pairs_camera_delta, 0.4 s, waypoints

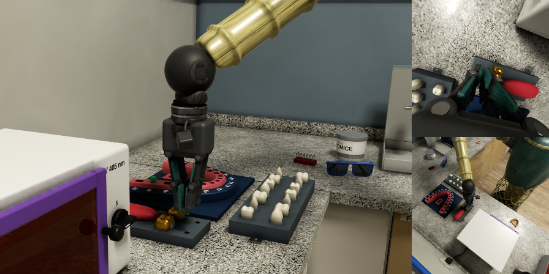R -33 111 824, -3 97 23, -94 -10 32, 8. Base. Camera 380, 2 -97 -23

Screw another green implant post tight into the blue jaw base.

position x=+1 y=-44 z=+118 rotation rx=+0.6 ry=-27.0 rz=-6.2 grip=-2 | base forward=+0 left=+0 turn_left=+0.0
